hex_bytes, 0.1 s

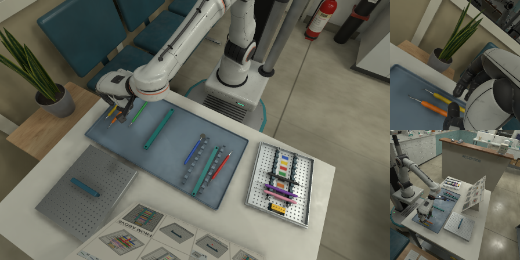R -269 638 430, -19 98 9, -84 -21 50, 2, tips 25 49 155, 26 84 157, 9 61 105, -14 57 93, -30 56 85. Base. Camera 682, 4 88 47, 100 -4 0

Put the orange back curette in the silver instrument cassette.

7FC7D782E8567FF7E5FBD800800800800800800800800800800800800800800800800800800
